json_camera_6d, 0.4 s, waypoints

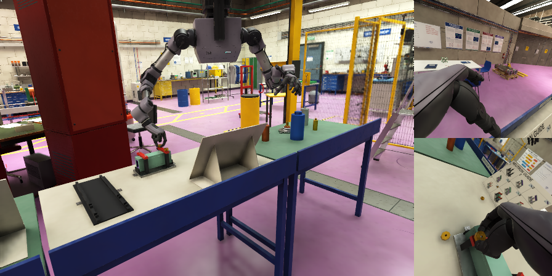R -283 41 1474, 4 96 29, 98 2 -20, 17, tips 15 30 124, 22 63 125, 5 60 125, -12 43 56, -28 40 51. L 392 -236 1252, -55 79 -26, -42 1 91, 96, tips 15 12 123, 26 -105 124, 5 -106 125, -16 -106 122, -40 -102 103. Base. Camera 569, -4 -96 -28
{"right": {"position": [-0.283, 0.041, 1.474], "rotation": [0.198, -0.292, 0.936, 0.980, 0.024, -0.199], "gripper": 0.017, "thumb": [0.015, 0.030, 0.124], "index": [0.022, 0.063, 0.125], "middle": [0.005, 0.060, 0.125], "ring": [-0.012, 0.043, 0.056], "little": [-0.028, 0.040, 0.051]}, "left": {"position": [0.392, -0.236, 1.252], "rotation": [-0.720, -0.609, -0.332, -0.423, 0.006, 0.906], "gripper": 0.096, "thumb": [0.015, 0.012, 0.123], "index": [0.026, -0.105, 0.124], "middle": [0.005, -0.106, 0.125], "ring": [-0.016, -0.106, 0.122], "little": [-0.040, -0.102, 0.103]}, "base": [0.000, 0.000, 0.000]}

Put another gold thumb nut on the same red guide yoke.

{"right": {"position": [-0.284, 0.041, 1.476], "rotation": [0.849, -0.185, 0.494, 0.526, 0.221, -0.821], "gripper": 0.002, "thumb": [0.021, 0.063, 0.109], "index": [0.020, 0.045, 0.119], "middle": [0.005, 0.044, 0.117], "ring": [-0.012, 0.042, 0.056], "little": [-0.028, 0.040, 0.051]}, "left": {"position": [0.392, -0.236, 1.252], "rotation": [-0.720, -0.613, -0.326, -0.422, 0.014, 0.906], "gripper": 0.096, "thumb": [0.015, 0.012, 0.123], "index": [0.026, -0.105, 0.124], "middle": [0.005, -0.106, 0.125], "ring": [-0.016, -0.106, 0.122], "little": [-0.040, -0.102, 0.103]}, "base": [0.000, 0.000, 0.000]}
